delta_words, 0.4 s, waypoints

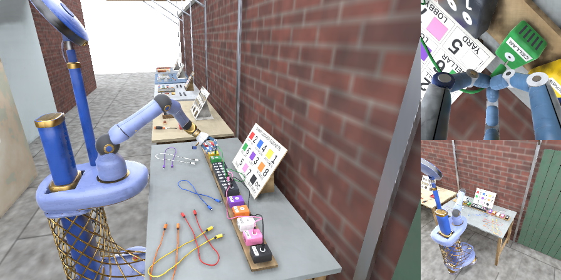R 22 675 1471, 74 65 -17, -7 33 94, 0, tips 0 -8 133, 6 4 130, -7 7 134. Base. Camera 1618, -1 38 92, 100 2 0

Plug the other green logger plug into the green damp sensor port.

R right 2 down 3 near 1 tipaway 0 close 1t500511493i491495493m514489487 B500500500
